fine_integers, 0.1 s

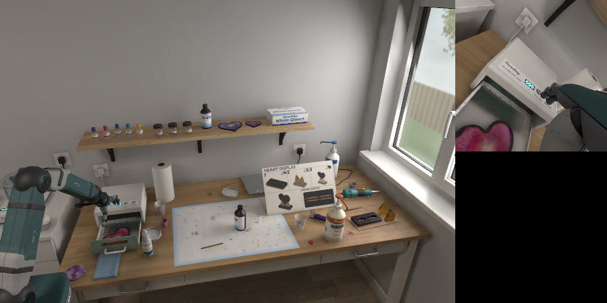R 214 580 168, 8 0 -100, 18 98 1, 96, tips 16 -36 107, 21 130 107, 4 130 108. Base. Camera 597 -737 1121, 13 89 -45, 99 -15 -2
21391,57993,16835,2766,30534,74,9600,1606,-3616,10663,2090,12990,10683,402,12991,10830,0,0,0

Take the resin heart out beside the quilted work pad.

21519,58198,16516,2775,30524,70,9600,1506,-3516,10663,2090,12890,10683,406,13014,10816,-19,0,-1
